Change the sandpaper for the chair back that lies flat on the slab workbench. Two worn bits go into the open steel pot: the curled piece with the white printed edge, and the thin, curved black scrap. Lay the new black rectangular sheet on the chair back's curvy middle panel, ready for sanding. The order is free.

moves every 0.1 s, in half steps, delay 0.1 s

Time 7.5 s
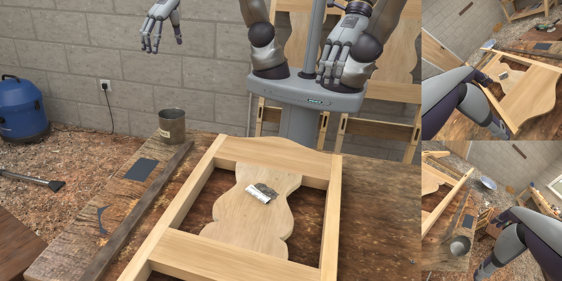C531 R464577519500600499441500420106t516488636i528615637m506616638r482616634 L580580467499600499559501580105t517512636i528385637m506384638r482384634

hold
Rm500498500
Rm500480500r501490502
Rm500458495r504459498
Rm500437476r506431479
Rm500442461r505433459
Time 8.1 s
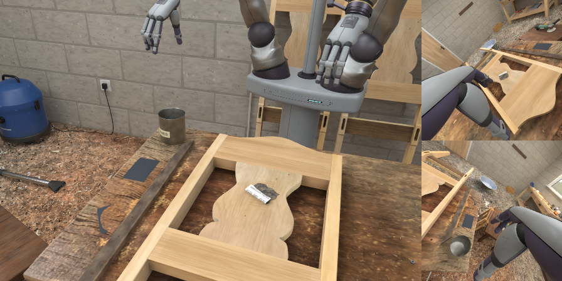C531 R464577519500600499441500420095t516488636i528615637m505584636r485588635 L580580467499600499559501580105t517512636i528385637m505384638r482384634

Rr503461465
Rr501484475
Rr500495488
Ri500499500r500497492 Li500501500r500501500
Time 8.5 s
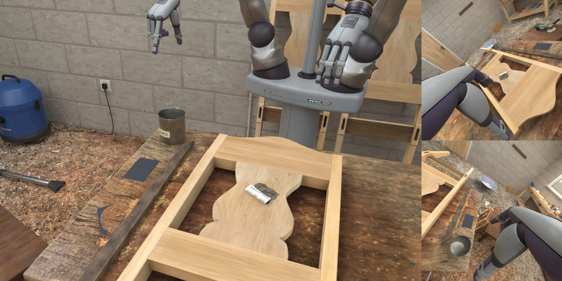C531 R464577519500600499441500420071t517488636i528615637m506537599r489533594 L580580467499600499559501580105t517512636i528385637m505384638r482384634

R495512491504494500500t500506501i499494501 L491508491500502498500t500494501i499506501m500506500r501506500
R489530477508486499500t500511501i499489501 L478520477503504494500t500489501i499511501m500512500r501512500
R480550461512478497500t500512501i499486501 L466532462505504493500t500488501i499513500m500512500r501512500
R478562451514472498500t500512500i499489500 L457540451505506493500t500488500i499511500m500512500r501512500
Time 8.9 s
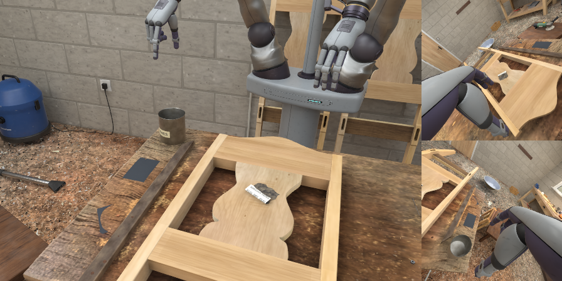C531 R462583515501600505449504414055t517498637i527603639m506536599r489531588 L576584463503600501561497579089t517502637i527396638m506395638r483395634

R474570445512468497500t500512500i499490500 L452546442505508493500t500489500i499510500m500512500r501512500
R472574444510464497500t500511500i499490500 L450548442505508493500t500489500i499512500m500512500r501512500
R472574446504464498500t500510500i499490500 L450548444505508495500t500489500i499511500m500512500r501512500
R472574446500462498500t500505500i500497500m500500499r500500499 L448550442504508496500t500491500i500504500m500505500r500505500
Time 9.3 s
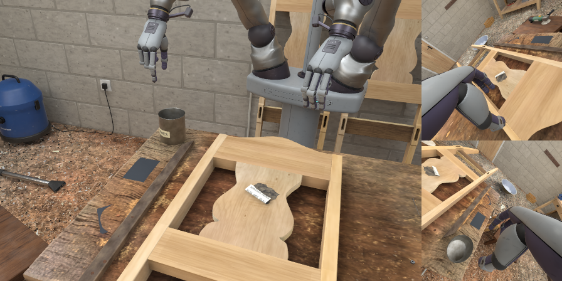C531 R457596505500599512469512406037t517510637i526592639m505536599r489531588 L567593452508600505565491576065t517490637i526409638m505408638r485408634

R474570449496462500500t501517498i499485498m500498496r500499496 L452548442502508500500t500498500i500504500m500504500r500504500
R474572449494464501500t500502500i500498500m500500499r500500501 L450548442500510502500t500498500m500502500
R476570451490464503500t500509499i499489498m500500499r500499499 L450548442500510502500t500497499i500504499m500503499
R475568453485466504500t499494500i500505500m500501502r500500502 L450548442500508504500t500487498i499508499m500505499
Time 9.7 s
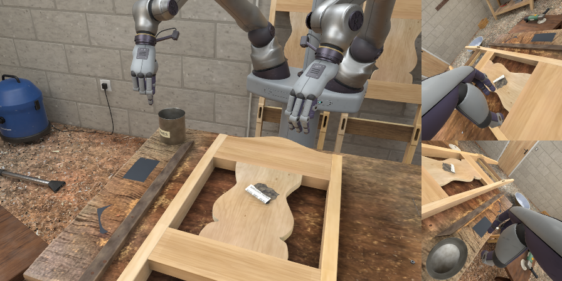C531 R451614492497600508499508400022t517520637i525582638m505536597r489530587 L555605438509599506571489570052t517483637i526415638m506414638r485413634

R477564457483468506500 L452548442497508506500t500498500i500502500m500501500
R477562457481468508500 L450548442495508507500t500503500i500498500m500499500
R478560461481470510500 L454546444495508507500t500506501
R480556463479472510500 L458542449495508509500m500499500
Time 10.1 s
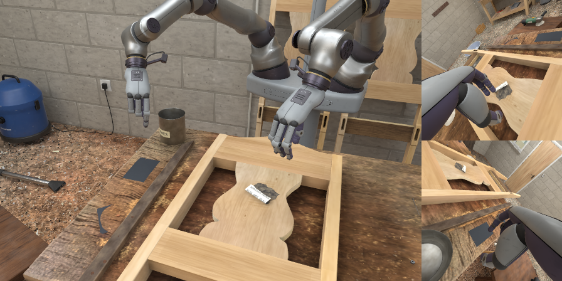C531 R446627482491599493522495403029t516516636i526586638m505536598r489530588 L545615426505600504575494566050t517482637i526416638m506415637r485414634

R483548470481478508500 L464536460493506507500
R486536478485484508500 L473526471493504507500
R493518487491490505500 L486512482
L495506491
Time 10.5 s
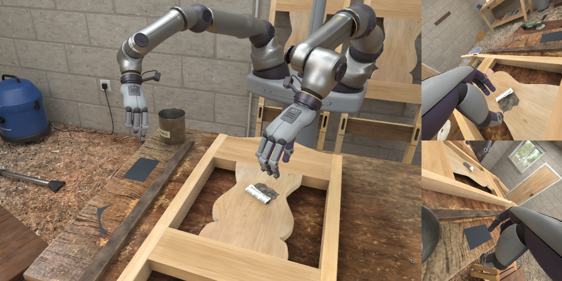C531 R443635476487597481535487407029t516516636i526586638m505536598r489530588 L539621419500600500578500563051t517483637i526415638m505414637r485414634

hold
R500500500
hold
R502512500504502504500 L492516499
R504530500509506513500 L482540500500502500500
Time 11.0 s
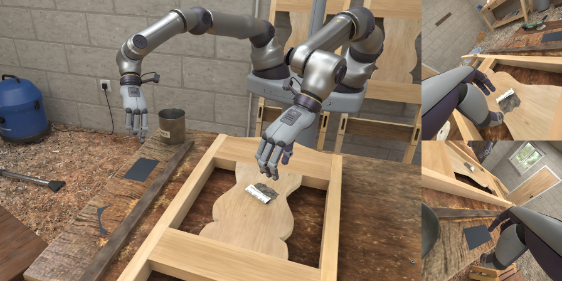C531 R443635476488597481535486407029t516516636i526586638m505536598r489530588 L539621419500600500578500563051t517483637i526415638m505414637r485414634

R508544499512506518500 L474560499
R510550499512504519500 L472566499
R508548499510504517500 L478562499
R504538498505502513500 L488544501
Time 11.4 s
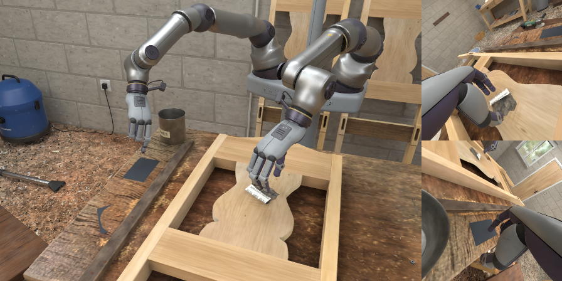C531 R444644477476596489532497405029t516516636i526586638m506536598r489530588 L534632418500600500578500562051t517483637i526415638m506414637r485414634

R502530498501500506500 L494532499
R500530500 L498530500
R500520502 L500522500
R500510500 Lm500499501
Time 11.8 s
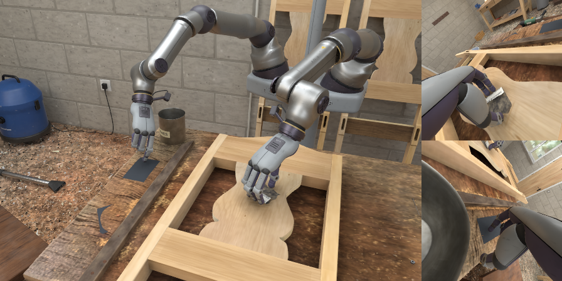C531 R444652477471595491532501405029t516516636i526586638m505536598r489530588 L532639418500600500578500563052t517483637i526415638m505415637r485414634

L502520502500500500500
Lt499499500m500498501
R500504500502500500500i500501501
Lm500498501
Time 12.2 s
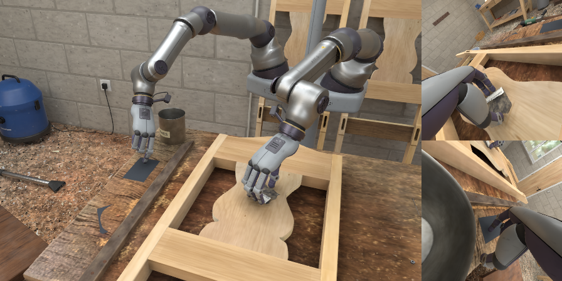C531 R444652477471595491532501405029t516516636i526586638m505536598r489530588 L532639418500600499578501563052t517483637i526415638m506415637r485414634

hold
Lr500501500
R497504510i500502500 L502516502t499495500i500504501m500504501r500505500
R495504522 L502508502
R492506535 L502506502i500505500r500505500
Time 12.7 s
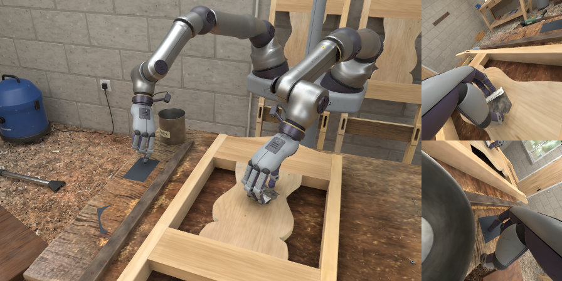C531 R444652478471595491532501405030t516516636i526589639m505536598r489530588 L532639418500600499578501563049t517482637i525417638m505416638r485417634

R491506545i500498500 L502506502t500495500i499506500m500505500r500506500
R488504553i500497500 Li499507500m500506500r500506500
R487506557i499495500 Lt500496500m500506500r500506500
R487506557 Lt500495500i499507500m500506500r500506500
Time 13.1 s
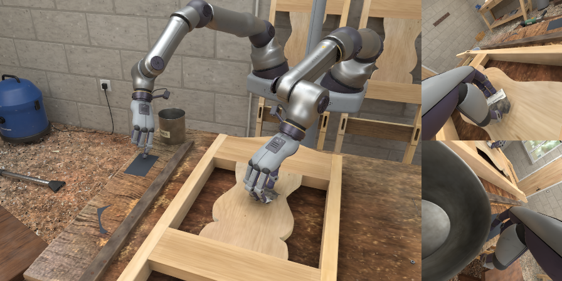C531 R442652486470595491531501405031t516515636i526590639m505536598r489530588 L532639418500600499578501563040t516478637i525423638m505420638r486423634

R487506557i499495499 L502504502t500495500i499507500m500501500r500506500
R488504555i499495499 Lt500495500i499507500r500506500
R490504547i499495499 Lt501494500i499508500r501506500
R492504537 Lt501494500i499508499r500506500
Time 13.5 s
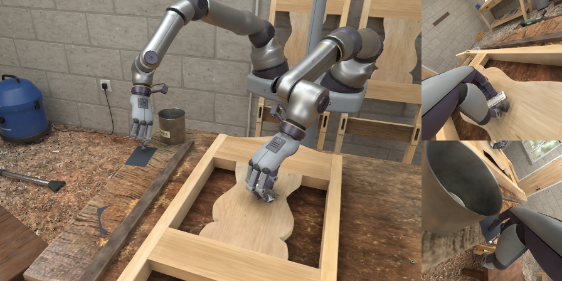C531 R439652498470595491531501405029t516515636i526587638m506536598r489530588 L532639418500600499578501563030t516473637i524431639m506423638r487431634

R493504525 Lt500494500i499509499r501506500
R496504516 Lt500494500i499508499r501506500
Ri500498501 L500506500t500493500i499507500r501506500
Lt500493499i499507499r501506500
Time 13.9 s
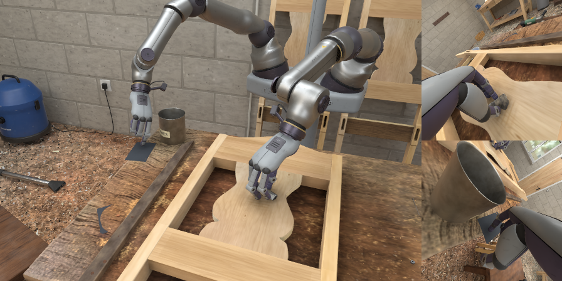C531 R438652503470595491531501405029t516515636i526586637m506536598r489530588 L532639418500600500578500563022t516469637i523439638m506422638r487438634

Lt500492499i499508498r501506500
Ri500499500 Lt501496499i500505499m500501500r500501500
Lt502490498i499506498m500503499r500496500
Lt502484495i499509496m500505498
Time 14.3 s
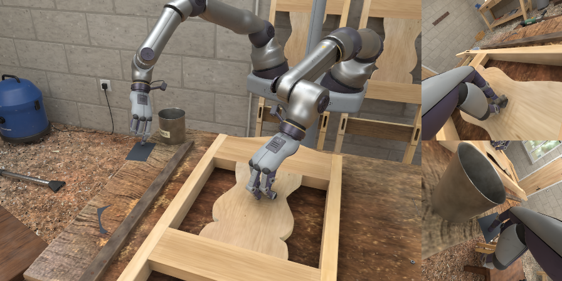C531 R438652503470595491531501405029t516516636i526586638m506536598r489530588 L532639418500600500578500563016t516466638i523444638m505422638r488444634

Lt502481494i499511496m500506498
R500502500i500499500
R500498500
R500500502495500495500 Li499510496m500501500r500502499
